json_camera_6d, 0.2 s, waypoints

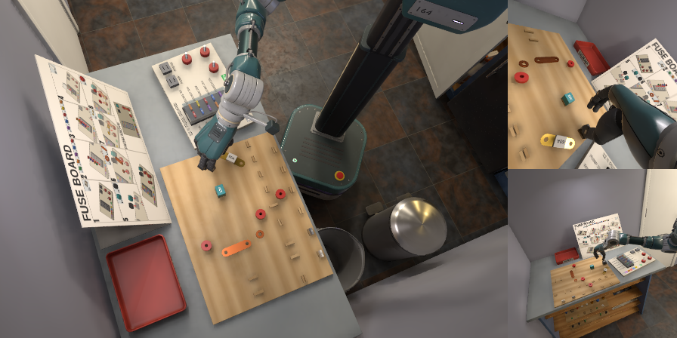R -97 -28 997, -12 32 94, -60 73 -32, 35, tips 15 22 124, 23 72 126, 6 72 125, -10 40 66, -21 39 59. Base. Camera 1045, 8 -31 -95
{"arm": {"position": [-0.097, -0.028, 0.997], "rotation": [0.788, 0.606, -0.108, -0.604, 0.728, -0.324], "gripper": 0.035, "thumb": [0.015, 0.022, 0.124], "index": [0.023, 0.072, 0.126], "middle": [0.006, 0.072, 0.125], "ring": [-0.010, 0.040, 0.066], "little": [-0.021, 0.039, 0.059]}, "base": [0.000, 0.000, 0.000]}

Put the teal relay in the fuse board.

{"arm": {"position": [-0.092, -0.005, 0.989], "rotation": [0.683, 0.714, -0.153, -0.720, 0.623, -0.307], "gripper": 0.036, "thumb": [0.015, 0.021, 0.124], "index": [0.023, 0.072, 0.126], "middle": [0.006, 0.072, 0.126], "ring": [-0.010, 0.040, 0.066], "little": [-0.021, 0.039, 0.059]}, "base": [0.000, 0.000, 0.000]}
